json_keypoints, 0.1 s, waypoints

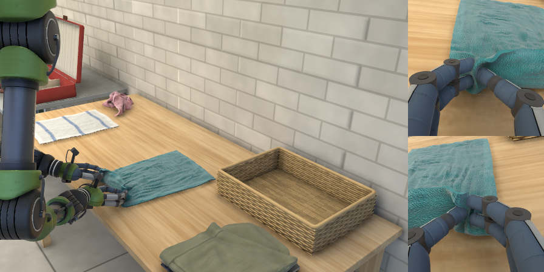R 349 -74 37, 94 -1 -34, -3 -100 -4, 0, tips 0 -18 143, 12 -2 145, -12 -2 143. L 347 109 38, 93 -3 -38, -3 -100 1, 0, tips 0 9 145, 12 -8 146, -12 -9 147. Base. Camera -159 -1152 777, 57 72 -41, 79 -61 2
{"right": {"points": [236.0, -73.0, 78.1, 349.1, -64.3, 37.5, 348.6, -84.3, 36.7], "thumb": [0.0, -18.0, 143.0], "index": [11.5, -2.2, 145.1], "middle": [-11.5, -1.9, 143.2]}, "left": {"points": [235.8, 112.2, 83.4, 346.6, 98.8, 38.2, 347.1, 118.7, 38.0], "thumb": [0.0, 8.6, 144.8], "index": [11.5, -8.4, 146.3], "middle": [-11.5, -8.5, 146.6]}, "base": [0.0, 0.0, 0.000]}

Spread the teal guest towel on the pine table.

{"right": {"points": [232.1, -77.6, 77.8, 345.1, -68.9, 37.3, 344.6, -88.9, 36.5], "thumb": [0.0, 3.3, 133.1], "index": [11.5, -19.1, 134.8], "middle": [-11.5, -16.1, 135.3]}, "left": {"points": [231.4, 115.9, 82.2, 342.2, 102.5, 37.0, 342.7, 122.5, 36.8], "thumb": [0.0, -17.8, 128.5], "index": [11.5, 12.2, 135.7], "middle": [-11.5, 13.4, 135.1]}, "base": [-0.2, 0.0, 0.000]}
